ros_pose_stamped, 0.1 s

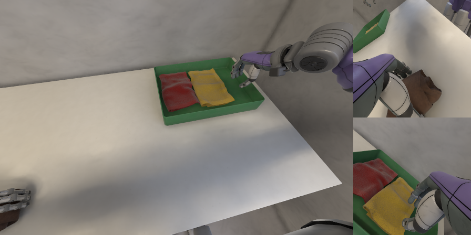R 483 -318 178, 17 3 -99, 97 18 17, 32, tips 15 23 124, 21 70 126, 4 71 125, -13 71 122. L 243 498 23, 0 0 -100, -23 97 0, 96, tips 15 13 123, 21 -106 124, 4 -106 126, -13 -107 122. Base. Head -12 56. Camera 161 -15 485, 55 -12 -83, -21 -98 0
right_pose: {position: {x: 0.4825, y: -0.3184, z: 0.1777}, orientation: {x: 0.639, y: 0.765, z: 0.065, w: 0.057}}
right_gripper: {position: 0.0320}
right_thumb: {thumb_x: 0.0149, thumb_y: 0.0234, thumb_z: 0.1243}
right_index: {index_x: 0.0210, index_y: 0.0702, index_z: 0.1255}
right_middle: {middle_x: 0.0041, middle_y: 0.0706, middle_z: 0.1254}
right_ring: {ring_x: -0.0128, ring_y: 0.0712, ring_z: 0.1219}
left_pose: {position: {x: 0.2429, y: 0.4975, z: 0.0229}, orientation: {x: -0.113, y: 0.994, z: 0.000, w: 0.001}}
left_gripper: {position: 0.0960}
left_thumb: {thumb_x: 0.0152, thumb_y: 0.0127, thumb_z: 0.1225}
left_index: {index_x: 0.0213, index_y: -0.1060, index_z: 0.1240}
left_middle: {middle_x: 0.0037, middle_y: -0.1061, middle_z: 0.1256}
left_ring: {ring_x: -0.0125, ring_y: -0.1071, ring_z: 0.1216}
base: {forward: 0.0000, left: 0.0000, turn_left: 0.000}
head: {pan: -0.209, tilt: 0.976}

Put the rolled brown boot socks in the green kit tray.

right_pose: {position: {x: 0.4825, y: -0.3184, z: 0.1776}, orientation: {x: 0.639, y: 0.765, z: 0.065, w: 0.057}}
right_gripper: {position: 0.0314}
right_thumb: {thumb_x: 0.0155, thumb_y: 0.0236, thumb_z: 0.1246}
right_index: {index_x: 0.0210, index_y: 0.0701, index_z: 0.1255}
right_ring: {ring_x: -0.0127, ring_y: 0.0713, ring_z: 0.1219}
left_pose: {position: {x: 0.2431, y: 0.4973, z: 0.0184}, orientation: {x: -0.113, y: 0.994, z: 0.000, w: 0.001}}
left_thumb: {thumb_x: 0.0154, thumb_y: 0.0121, thumb_z: 0.1224}
left_middle: {middle_x: 0.0038, middle_y: -0.1064, middle_z: 0.1247}
left_ring: {ring_x: -0.0125, ring_y: -0.1072, ring_z: 0.1221}
base: {forward: 0.0000, left: -0.0001, turn_left: 0.000}
